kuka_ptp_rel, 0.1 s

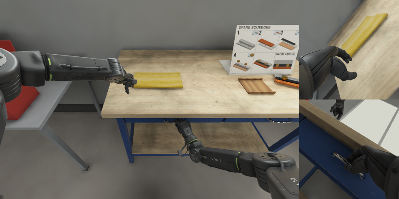R joints 42 34 -100 65 -89 -60 160, 577 -150 774, 81 32 -50, 46 18 87, 0, tips 14 36 103, 19 48 104, 6 39 103, -8 34 51, -17 33 46. L joints 104 26 -124 83 69 -39 63, 647 99 970, 3 -1 -100, -98 21 -3, 36, tips 12 -15 104, 20 -64 106, 5 -64 105, -8 -34 55, -18 -33 50. Torso joints 748. Base. Head 0 46. Camera 137 -1 1419, 69 0 -72, 0 -100 0

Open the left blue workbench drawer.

R: PTP_REL {A1 -0.01, A2 0.03, A3 0.00, A4 0.05, A5 0.00, A6 -0.02, A7 -0.03}
R: SET_thumb({thumb_x 0.4, thumb_y 2.1, thumb_z -2.0})
R: SET_index({index_x 0.0, index_y -1.4, index_z -1.0})
R: SET_middle({middle_x -0.4, middle_y -1.1, middle_z -1.1})
L: PTP_REL {A1 0.03, A2 0.02, A3 0.00, A4 0.07, A5 -0.06, A6 -0.02, A7 0.07}
